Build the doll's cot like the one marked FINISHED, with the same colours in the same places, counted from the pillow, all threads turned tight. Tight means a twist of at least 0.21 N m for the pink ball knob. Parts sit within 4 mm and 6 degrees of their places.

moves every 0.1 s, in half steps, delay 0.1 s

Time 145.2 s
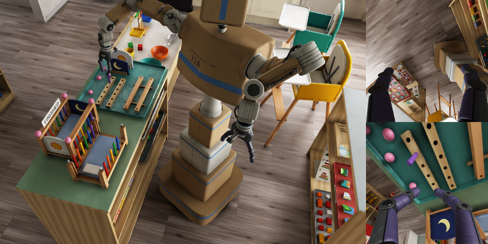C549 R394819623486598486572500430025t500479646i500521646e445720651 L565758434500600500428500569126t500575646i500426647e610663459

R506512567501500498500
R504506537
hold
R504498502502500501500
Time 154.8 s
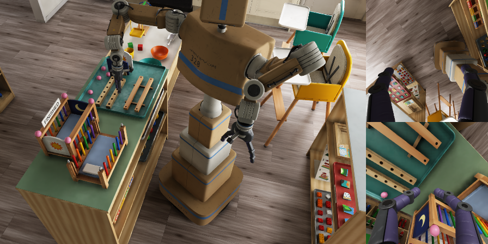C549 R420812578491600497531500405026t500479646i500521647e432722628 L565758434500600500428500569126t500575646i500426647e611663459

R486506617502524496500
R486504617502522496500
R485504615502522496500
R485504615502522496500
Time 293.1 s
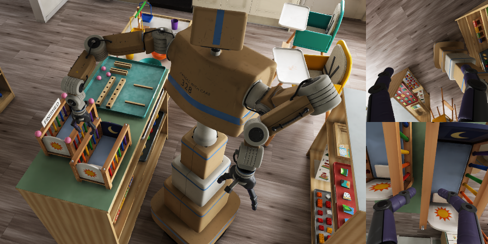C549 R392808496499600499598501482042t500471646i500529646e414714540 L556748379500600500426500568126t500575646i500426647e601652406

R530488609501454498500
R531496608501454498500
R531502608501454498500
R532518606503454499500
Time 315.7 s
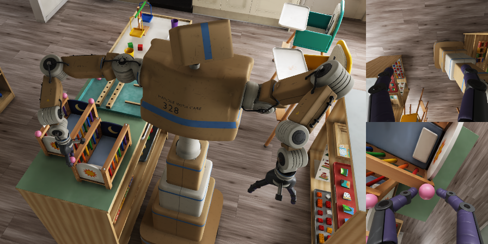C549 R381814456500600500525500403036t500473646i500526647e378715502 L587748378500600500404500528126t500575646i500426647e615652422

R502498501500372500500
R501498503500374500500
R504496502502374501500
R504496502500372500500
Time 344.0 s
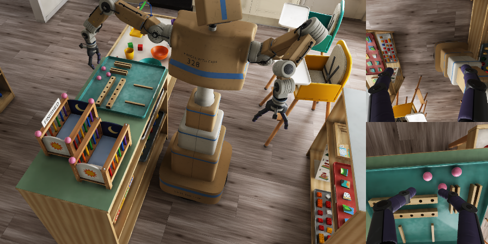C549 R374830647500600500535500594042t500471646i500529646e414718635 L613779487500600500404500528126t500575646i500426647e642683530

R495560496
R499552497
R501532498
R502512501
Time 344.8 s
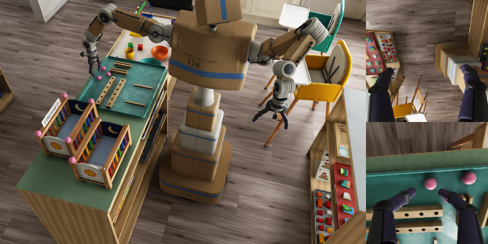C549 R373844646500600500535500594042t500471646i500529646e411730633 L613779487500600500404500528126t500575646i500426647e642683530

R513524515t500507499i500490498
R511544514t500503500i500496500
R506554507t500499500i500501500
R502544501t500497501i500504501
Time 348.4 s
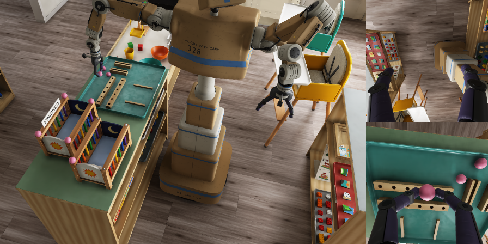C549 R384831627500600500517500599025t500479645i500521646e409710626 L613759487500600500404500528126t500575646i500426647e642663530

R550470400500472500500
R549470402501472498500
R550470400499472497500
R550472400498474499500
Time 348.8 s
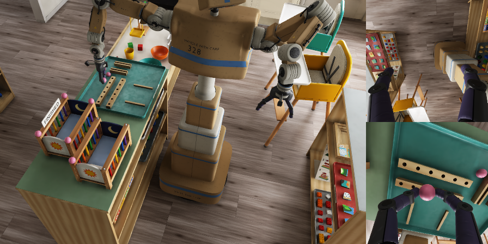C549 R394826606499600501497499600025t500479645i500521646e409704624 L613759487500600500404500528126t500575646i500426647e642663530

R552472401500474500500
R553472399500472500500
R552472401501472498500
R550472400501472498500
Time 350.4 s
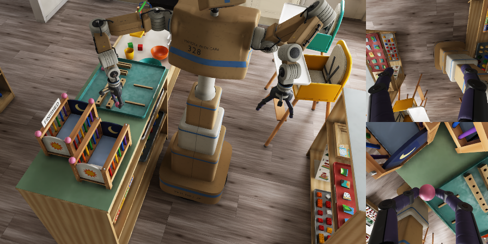C549 R426808540500600501439499579025t500479645i500521646e408726589 L613759487500600500404500528126t500575646i500426647e642663531

R551470402497474501500e545456395 Le497498496
R547472405497474501500e554454404
R539476423498478499500e550454422
R527482448498486499500e537466449
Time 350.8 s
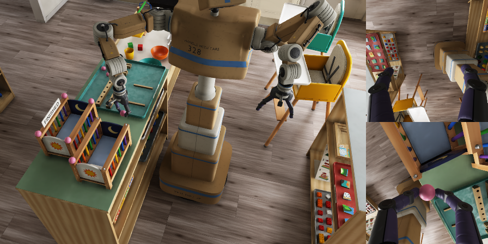C549 R436803520500600500425499566025t500479645i500521646e416717568 L614759487500600500404500528126t500575646i500426647e642663531

R514488476498492499500e525482470
hold
R499498502
hold
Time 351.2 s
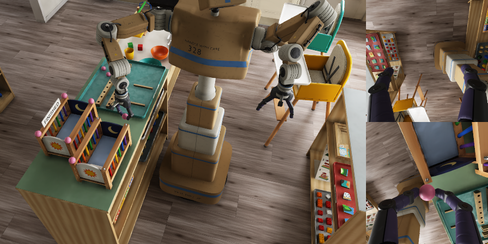C549 R438802515500600500421500562025t500479645i500521646e421712561 L614759487500600500404500528126t500575646i500426647e642662531

R501500503
R500516500
R498536495e512508484
R498546495
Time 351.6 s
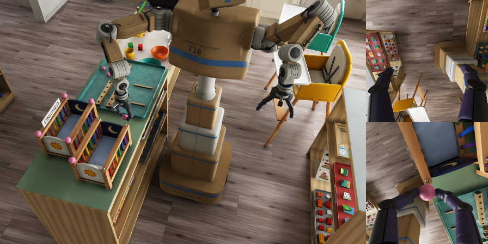C549 R438804514500600500422500562025t500479645i500521646e421713561 L614759487500600500404500528126t500575646i500426647e642662531

R498542499
R500528504
R501510503
hold
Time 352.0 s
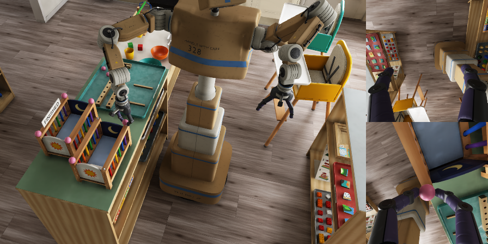C549 R438812513500600500422500562025t500479645i500521646e423716559 L614759487500600500404500528126t500575646i500426647e642662531

hold
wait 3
R498496504
hold
hold
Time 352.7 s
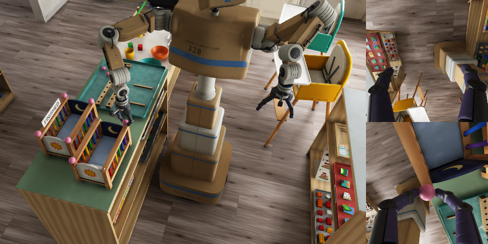C549 R438812513500600500422500562025t500479645i500521646e423716559 L614759487500600500404500528126t500575646i500426647e642662531

hold
R501500503
R503502504
R503506504
R503506504
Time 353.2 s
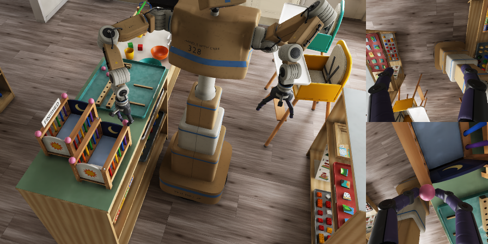C549 R438813514500600500422500562025t500479645i500521646e423717559 L614759487500600500404500528126t500575646i500426647e642662531

hold
hold
hold
R499500502
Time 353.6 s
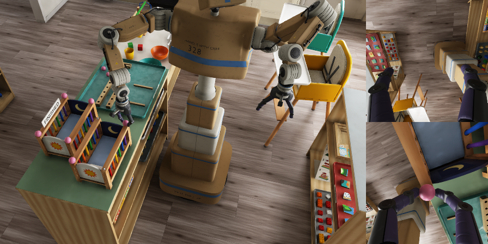C549 R438813514500600500422500562025t500479645i500521646e423717559 L614759487500600500404500528126t500575646i500426647e642662531

R499504502
R501504503500520500500
R501502503500556500500
R499498502499590502500
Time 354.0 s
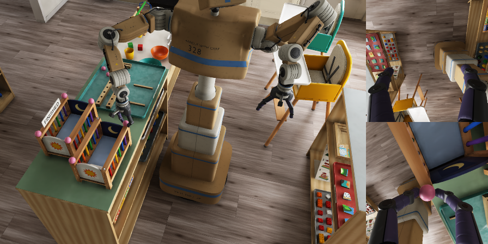C549 R438815514500600500428500569025t500479645i500521646e423718559 L614759487500600500404500528126t500575646i500426647e642662531

R499498502499612502500
R499498502500622500500
R500498500500628500500e504508495
R500498500500626500500
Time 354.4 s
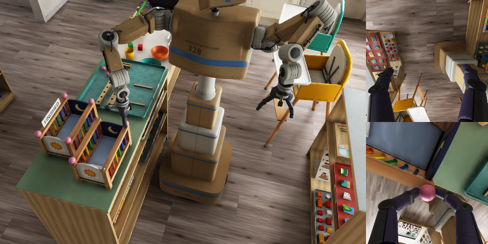C549 R438815514500600500499500600025t500480645i500521646e423722559 L614759487500600500404500528126t500575646i500426647e642662531

R502498501500626500500e504498495
R502498501498628499500
R500498500497628501500e503496495
R500498500500630500500
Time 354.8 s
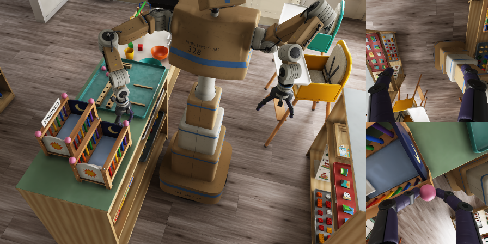C549 R438815514500600500577500564025t500480645i500521646e422722559 L614759487500600500404500528126t500575646i500426647e642663531

R501498498500628500500e506500492
R500498500500628500500e504502497
R500498500497628501500e502494496
R498498499497628501500
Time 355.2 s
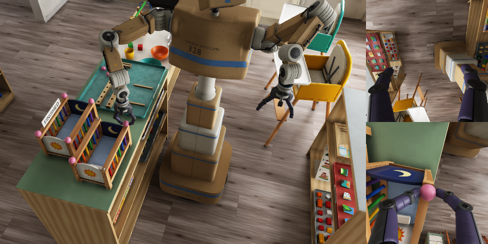C549 R438815514500600501598500480025t500480645i500522646e423722559 L614759487500600500404500528126t500575646i500426647e642663531

R498498499497628501500e502500496
R498498499500628500500
R498498499500628500500e505496494
R496498498498628499500
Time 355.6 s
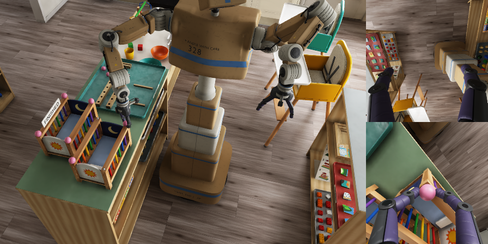C549 R438815514500600501545501411025t500480645i500521646e423722559 L614759487500600500404500528126t500575646i500426647e642663531

R496498500497630501500e500498500
R496498503499622502500
R496498503499608502500e503502495
R499498502500468500500t500508497i500488496e504498497
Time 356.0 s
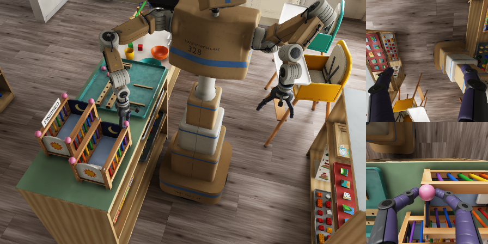C549 R438815514500600500461500408025t500479645i500520646e423723559 L614759487500600500404500528126t500575646i500426647e642663531

Rt500501500i500499500 Le497500496
R498498504t500498500i500502500
Rt500497500i500504500
hold
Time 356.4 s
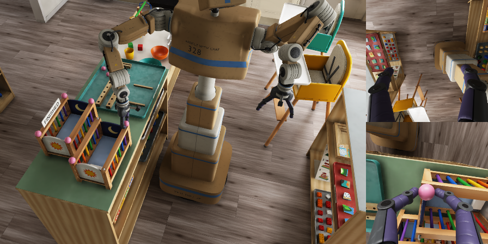C549 R438815514500600500484500401029t500476646i500522646e423722559 L614759487500600500404500528126t500575646i500426647e642663531

hold
Rt500498500i500503500
Rt500498500
hold
Rt500499500
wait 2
R501496503498464499500t500501500i500499500
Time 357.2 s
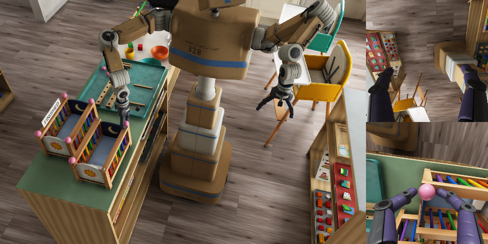C549 R438815514500600500484500401037t500473646i500526646e423722559 L614759487500600500404500528126t500575646i500426647e642663531

R503494504498424499500t500505499i500493499
R503492504498394499500t500502500i500497500
R504492502500382500500t500499501i500501501
R501494503500376500500
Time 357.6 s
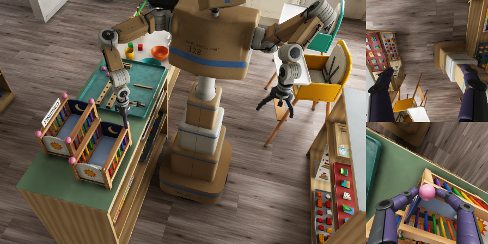C549 R438814514500600499528499404031t500476645i500523646e422720560 L614759487500600500404500528126t500575646i500426647e642663531

R501494503500374500500
R501496503500372500500i500501500e510478489
R502498501499372502500
R501498503499372502500
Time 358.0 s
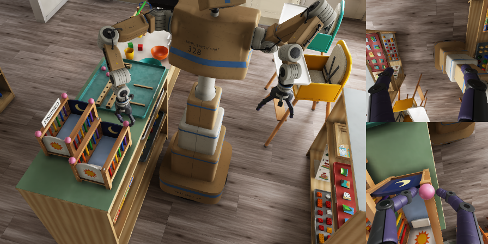C549 R438814514501600500592499461036t500473647i500526647e423717559 L614759487500600500404500528126t500575646i500426647e642663531

R501496503500374500500
R501496503500374500500
R501498503500374500500e502502496
R500498504498374499500
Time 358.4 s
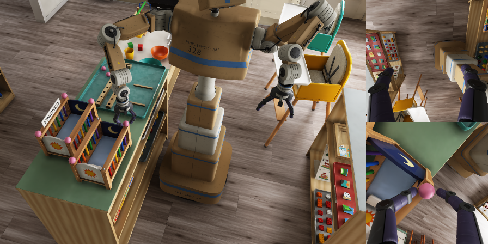C549 R439814514500600500588500548036t500473647i500526647e425713557 L614759487500600500404500528126t500575646i500426647e642663531

R498498504498374499500e500504500
R499498502497372501500e500504500
R501496503499372502500
R501496503499374502500e504502495
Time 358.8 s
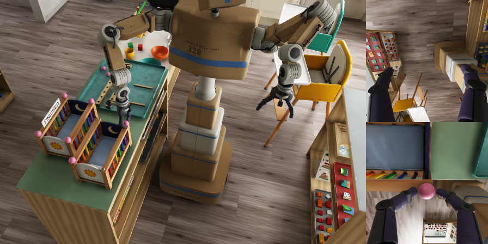C549 R438814514501600500517500599036t500473647i500526647e424713558 L614759487500600500404500528126t500575646i500426647e642663531

R501496503500372500500 L501498503
R500498504500374500500e501508498
R501496503497376501500t500506500i500495500
R499498502499386502500e502504496
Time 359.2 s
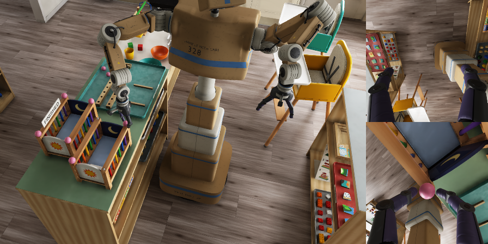C549 R438814514501600500433500575036t500473647i500526647e424713558 L614759487500600500404500528126t500575646i500426647e642663531

R499498502500404500500i500495500
R501498503500440500500t500505498i500494498e501506498
R501498503500486500500t500511496i500484495
R501498503500546500500t500515494i500478491
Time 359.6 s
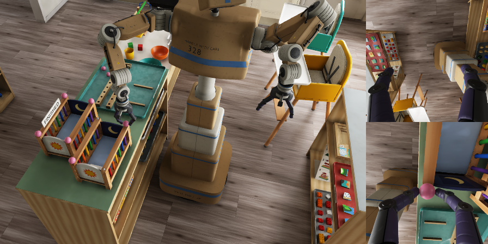C549 R438814514500600500402500518028t500478647i500523647e424713558 L614759487500600500404500528126t500575646i500426647e642663531

R501498503500594500500t500513495i500480492
R501498503500620500500t500513495
R501498503500626500500i500481494
R501498503500630500500e500516500
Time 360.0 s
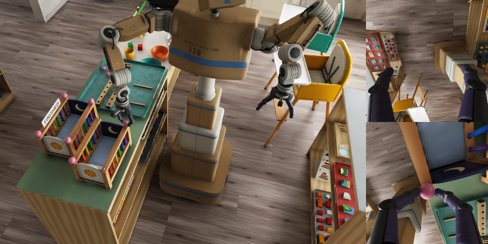C549 R438814514500600500424500565025t500480646i500521646e423716558 L614759487500600500404500528126t500575646i500426647e642663531

R501498503500630500500i500481493
R501498503501628498500
R502498505501626498500t500512496i500482494
R502498505500628500500i500483494e500512500
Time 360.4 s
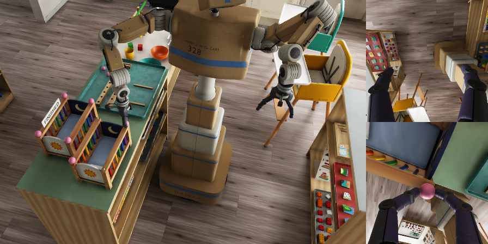C549 R438814514500600500504500600025t500480646i500521646e422720559 L614759487500600500404500528126t500575646i500426647e642663531

R503498504500628500500t500512496
R503498504500626500500i500484494e503500493
R503498504501626498500t500511496
R503498504501626498500e503500493
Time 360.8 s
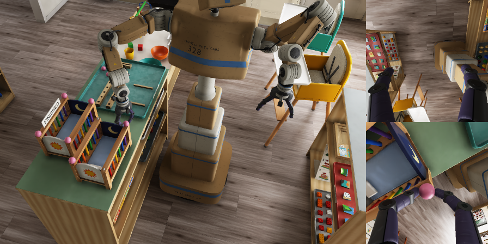C549 R438814514500600499581500559025t500479646i500521646e422722560 L614759487500600500404500528126t500575646i500426647e642663531

R503498504501628498500
R503498504500626500500t500513496e504494495
R501498503500626500500
R501498503501628498500i500483494e504496491
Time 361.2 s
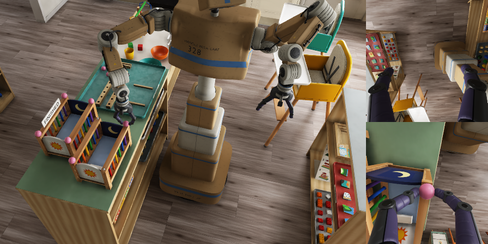C549 R438814514500600499597499474025t500479646i500520646e422722560 L614759487500600500404500528126t500575646i500426647e642663531

R503498504501626498500
R503498504501628498500e503500493
R503498504500630500500
R504498502500628500500e505496494
